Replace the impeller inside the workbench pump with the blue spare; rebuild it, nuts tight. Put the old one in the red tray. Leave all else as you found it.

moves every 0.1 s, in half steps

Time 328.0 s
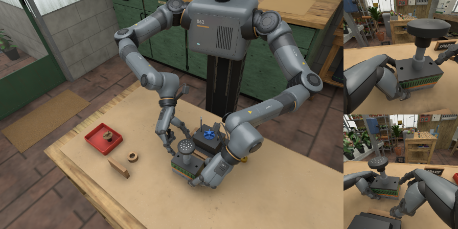C546 R489660364548579461430507429048t517502623i527590625m506544575r487540566e436615476 L502673342455583532550494586035t517490624i526422625m506455564r486458557e607637405

R506518521
R515526526
R516522519
R513514510
R508506503
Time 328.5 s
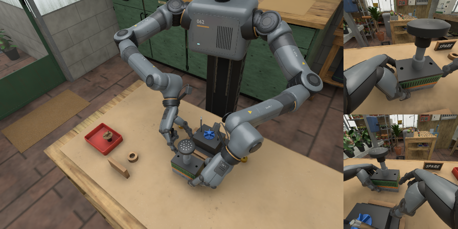C546 R492665369548579461430507429048t517502623i527590625m506544575r487540566e435617478 L502673342455583532550494586035t517490624i526422625m506455564r486458557e607637405

R504502499
R503500497
R504500499
hold
hold
R498502501t502500501
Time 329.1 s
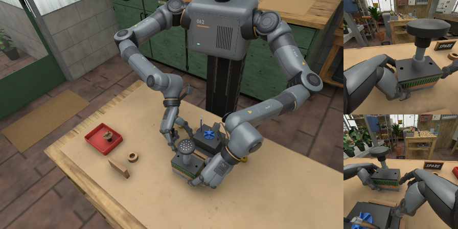C546 R492665369548579461430507429048t516503623i527590625m506544575r487540566e436617478 L502673342455584532550494586035t517490624i526422625m506455564r486458557e607637405

R494504502
R480510493
R466518479
R459526467
R458528459t499500500
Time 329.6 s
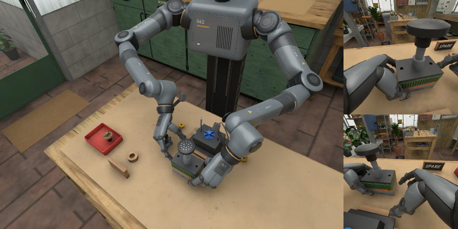C546 R486669365548579461430507429048t517502624i527590625m506544575r487540566e436619478 L502673342455584532550494586035t517490624i526422625m506455564r486458557e607637405

R464524458
R474518463
R487510479
hold
R500500500
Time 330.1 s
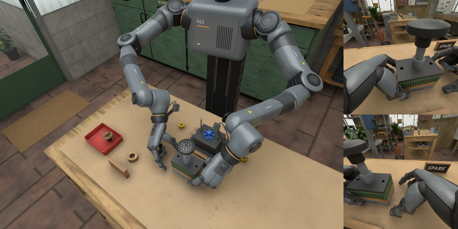C546 R480673358548579461430507429048t517502624i527590625m506544575r487540566e439621475 L502673342455584532550494586035t517490624i526422625m506455564r486458557e607637405

Lt500481498
R504500499i500498500
R515502490t500502500i499496500
R527504481
R532506477i499496500
R528504478t500502500i500496500
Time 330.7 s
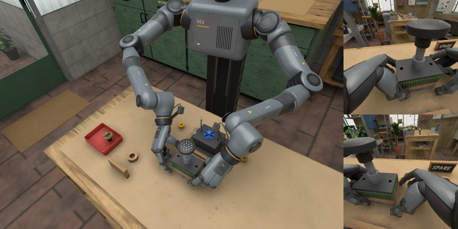C546 R485674355548579461430507429045t517504624i527586625m506544575r487540566e443621471 L502673342455583532550493586035t516490624i526422625m506455564r486458557e607637405

R516502487i500496500
Ri500496500
Ri500495500
Rt500501500
Ri500501500
Ri500501500 Lt503481498
Rt500501500
hold
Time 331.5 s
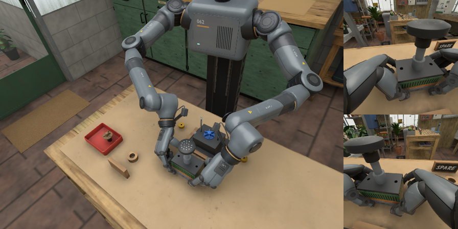C546 R487674353548579461430507429040t517507624i527582625m506544575r487540566e445622469 L502673342456584532550493586035t516490624i526422625m506455564r486458557e607637405

Rt500502500
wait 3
Rt500501500
hold
Rt500502500
hold
hold
Rt500499500i500498500
Rt500506500i499491499m500500498r500500499
Rt501513499i499484498m500500497r500500497
Rt501517498i499482497m500500497
Rm500500497r500500497
Rt501519497i498481496m500500497r500500497
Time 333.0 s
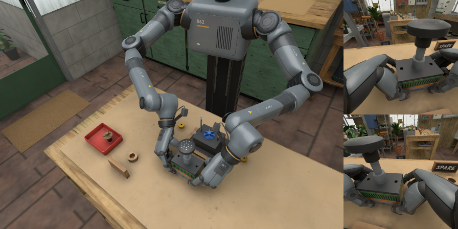C546 R487674353548579461430507429034t517511624i526579625m506544571r487540563e445622469 L502673342456583532551493586035t516490624i526422625m506455564r486458557e607637405

Rm500500497r500500497
R501490502t502518498m500500497r500500497 L501492502
R501476502 L501478502
R501452504m500500497r500501497 L501452502
R503430507 L504428505
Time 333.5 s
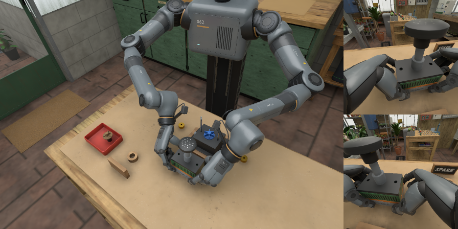C546 R487669353548579461430507429034t516511624i526579625m506544567r487541559e444619470 L502669342456584532550493586035t516490624i526422625m506455564r486458557e608635404

R506418510500498500500m500500497 L506416509
R506416510m500501498r500501499 L506414509
R506416510 L506416509
R506416510 L508416510
R514422520e493474505 L514420518
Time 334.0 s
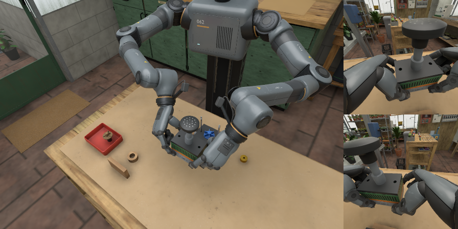C546 R489647355548579461430507429035t516511624i526579625m506545564r487542557e441609470 L503647344456584532550494586035t516490624i526423625m506455564r486458557e610628402

R524430533 L523426532
R534448549 L536446546e546478512
R543470560 L544468558t504481498e563480522
R549486564 L549484564
R550494566 L552492565
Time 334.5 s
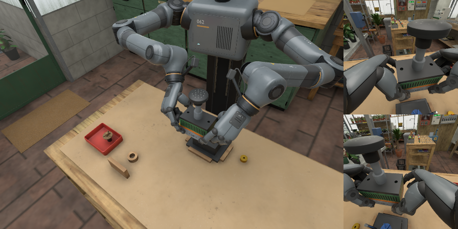C546 R499636368548579461430507429035t516511624i526579625m506545564r487542557e437604474 L513635357456584532550494586035t516491624i526423625m506455564r486458557e624622407

R547500565 L549498562
R545502564 L546502561
R534508547502498499500 L533508545
R516516524 L518516523
R505516507 L504516505
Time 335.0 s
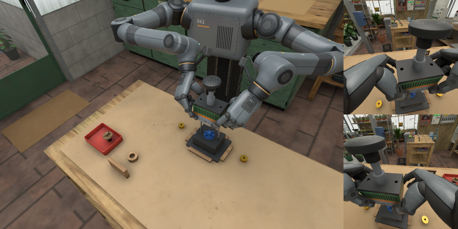C546 R509637382548579461430507429035t516511624i526579625m506545564r487542557e436603476 L524637370455584532550494586036t517491624i526424625m506455564r486458557e637619416

L499508498
hold
hold
hold
R501500502 L502500499
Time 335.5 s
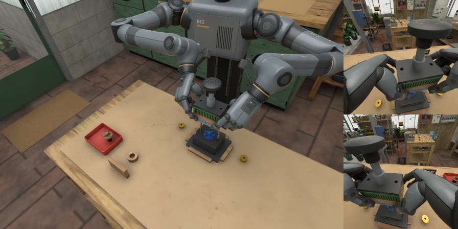C546 R509638381548579461430508429035t516511624i526579625m506545564r487542557e436604476 L524638370455584532550494586036t517492624i526424625m506455564r486458557e638619416

R502502499 L501502497500502500500
R502502499t503518498r500501500 L501502497
R501502502 L502502499
R499504503 L501504502
R499506503 L501506502
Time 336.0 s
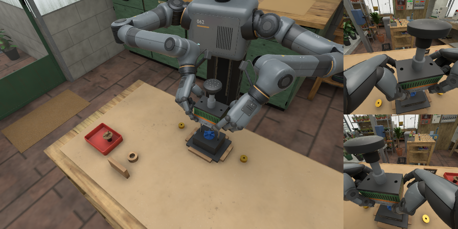C546 R509640381548579462430508429035t517511624i526579625m506545564r486543557e436604476 L524639370456583533551494586036t517492624i526423625m506455564r486458557e638620416

R499508503 L500508500
R501510502 L500510500
hold
hold
hold
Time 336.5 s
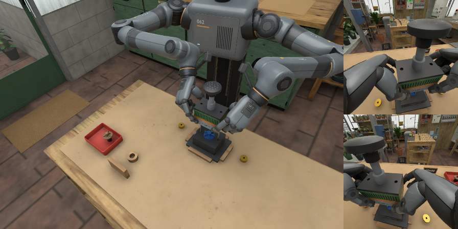C546 R509642381548579462430508429035t517511624i526579625m506545564r486543557e436605476 L524641370456584533551494586036t517492624i526424625m506455564r486458557e638620416

R499500503 L501500502498500501500
R499502503498500501500
R501504502 L500502500
R501506502 L500506500
R499508503 L500510500
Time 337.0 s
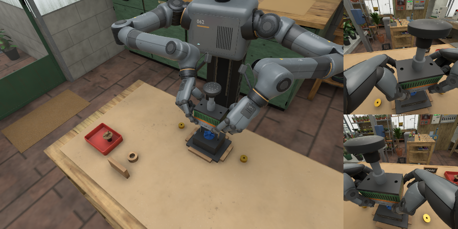C546 R509643381548579461430507429035t517511624i526579625m506545564r486543557e436605476 L524643370455584532551494586036t517491624i526423625m506455564r486458557e638621417

R499508503 L501510502
R501508502 L501508502
R501510502 L500508500
L500506500
R501502502
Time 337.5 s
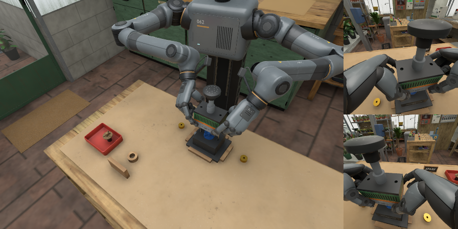C546 R509646381548579461430507429035t517511624i526579625m506545564r486543557e436607476 L524645370455584532551494586036t517491624i526423625m506455564r486458557e638622417

hold
hold
hold
L500500500
R498500501 L500502500
R498502501 L500504500
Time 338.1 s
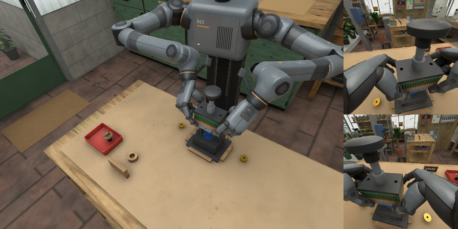C546 R509646381548579461430507429035t517511624i526579625m506545564r486543557e436607476 L524645370455584532551494586035t517491624i526423625m506455564r486458557e638622417

R499504503 L500504500
R501502502
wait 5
R500498504
hold
hold
R499502503 L501502502
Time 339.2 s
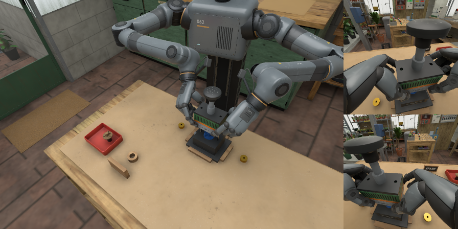C546 R509647381548579461430507429035t517511624i526579625m506545564r486543557e436607476 L524646370455584532551494586035t517491624i526423625m506455564r486458557e638622417

R499506503 L501506502
R499508503 L500508500
R499506503 L500506500
hold
hold
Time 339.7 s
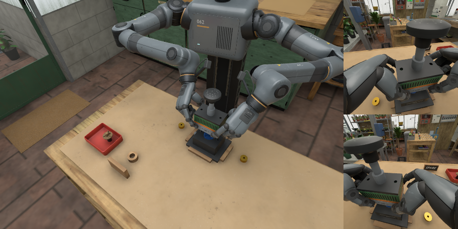C546 R509648381548579461430507429035t517511624i526579625m506545564r486543557e436608476 L524648370455584532551494586036t517491624i526423625m506455564r486458557e638623418

hold
R499500503 L500500500497500499500
R499504503499500498500 L500502500
R499506503 L500504500
R499506503 L500504500499498498500
hold
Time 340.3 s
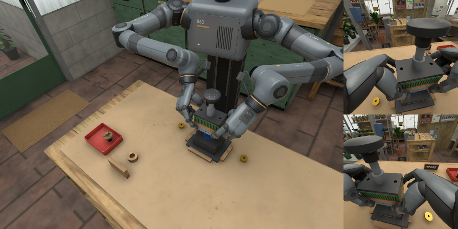C546 R509650381548578460430507429035t517511624i526579625m506545564r486543557e436609477 L524649370456584531551495586036t517492624i526424625m506455564r486458557e638623417

L500502500
hold
hold
R499496503 L500494500
R499494503 L500492500
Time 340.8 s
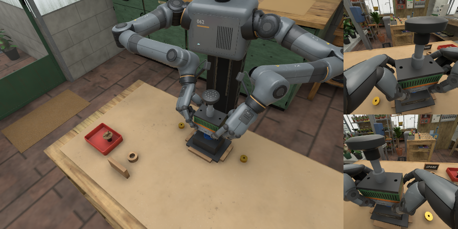C546 R509650381548578460430507429035t517511624i526579625m506545564r486543557e436609477 L524649370456584531551494586036t517492624i526424625m506455564r486458557e638623417

R501494502 L502492499
L502496499
R501498502 L502500499
R501500502
R501502502 L502502499
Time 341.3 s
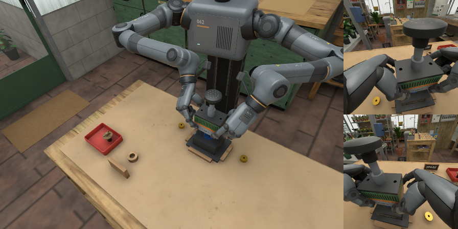C546 R509649381548578460430507429035t517511624i526579625m506545564r486543557e436609476 L524649370456584531551494586036t517491624i526423625m506455564r486458557e638623417

R499504503 L502502499
L500502500
hold
hold
hold
R499500503497500499500 L500498500498502501500
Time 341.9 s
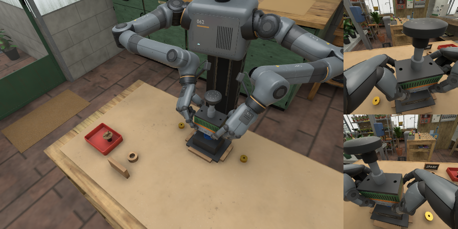C546 R509650381548578460430507429035t517511624i526579625m506545564r486543557e436609476 L524650370456585531551494586036t517491624i526424625m506455564r486458557e638623418

R499502503 L500498500497502499500
R499504503499500498500 L500500500
R499504503 L500502500
R499506503 L502504499
R501506502 L502504499
